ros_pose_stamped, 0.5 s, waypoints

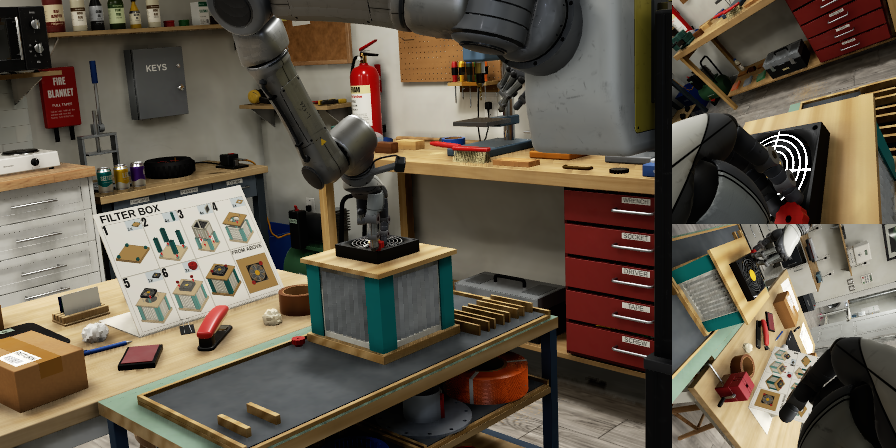R 625 -521 432, 57 1 -82, 5 100 5, 25, tips 14 22 134, 16 80 135, 7 47 80, -11 43 71. L 527 50 234, 0 1 -100, -57 82 0, 22, tips 15 -29 134, 26 -66 136, 7 -67 136, -11 -43 71. Base. Camera -637 1192 617, 73 -65 -21, -68 -73 -7
right_pose: {position: {x: 0.6246, y: -0.5214, z: 0.4319}, orientation: {x: 0.029, y: 0.954, z: 0.015, w: 0.297}}
right_gripper: {position: 0.0250}
right_thumb: {thumb_x: 0.0139, thumb_y: 0.0222, thumb_z: 0.1345}
right_index: {index_x: 0.0162, index_y: 0.0797, index_z: 0.1350}
right_middle: {middle_x: 0.0066, middle_y: 0.0470, middle_z: 0.0798}
right_ring: {ring_x: -0.0107, ring_y: 0.0432, ring_z: 0.0709}
left_pose: {position: {x: 0.5269, y: 0.0502, z: 0.2336}, orientation: {x: -0.301, y: 0.954, z: 0.003, w: 0.000}}
left_gripper: {position: 0.0215}
left_thumb: {thumb_x: 0.0150, thumb_y: -0.0288, thumb_z: 0.1343}
left_index: {index_x: 0.0261, index_y: -0.0659, index_z: 0.1363}
left_middle: {middle_x: 0.0065, middle_y: -0.0672, middle_z: 0.1360}
left_ring: {ring_x: -0.0108, ring_y: -0.0432, ring_z: 0.0711}
base: {forward: 0.0000, left: 0.0000, turn_left: 0.000}

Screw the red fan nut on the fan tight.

right_pose: {position: {x: 0.6245, y: -0.5219, z: 0.4317}, orientation: {x: 0.027, y: 0.955, z: 0.009, w: 0.294}}
right_gripper: {position: 0.0251}
right_thumb: {thumb_x: 0.0140, thumb_y: 0.0215, thumb_z: 0.1336}
right_index: {index_x: 0.0162, index_y: 0.0793, index_z: 0.1350}
right_middle: {middle_x: 0.0066, middle_y: 0.0471, middle_z: 0.0800}
right_ring: {ring_x: -0.0109, ring_y: 0.0435, ring_z: 0.0702}
left_pose: {position: {x: 0.5253, y: 0.0497, z: 0.2331}, orientation: {x: -0.157, y: 0.988, z: 0.004, w: 0.000}}
left_gripper: {position: 0.0035}
left_thumb: {thumb_x: 0.0165, thumb_y: -0.0487, thumb_z: 0.1287}
left_index: {index_x: 0.0237, index_y: -0.0541, index_z: 0.1315}
left_middle: {middle_x: 0.0058, middle_y: -0.0570, middle_z: 0.1311}
left_ring: {ring_x: -0.0108, ring_y: -0.0435, ring_z: 0.0653}
base: {forward: -0.0005, left: 0.0001, turn_left: 0.000}
